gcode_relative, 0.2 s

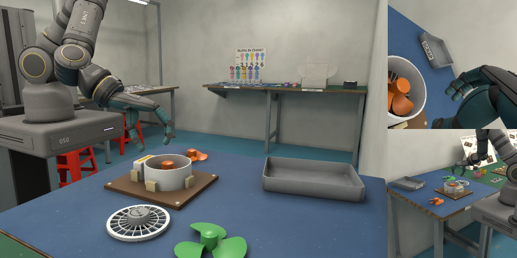R 509 -74 912, 35 -5 -94, 80 53 27, 37, tips 13 14 105, 20 64 105, 5 64 105. Base. Camera 853 -492 1064, -50 84 -23, 86 51 -1

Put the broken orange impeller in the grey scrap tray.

G91 G1 X-11.4 Y24.4 Z-2.3 A0.8 B0.5 C0.5 S36.7
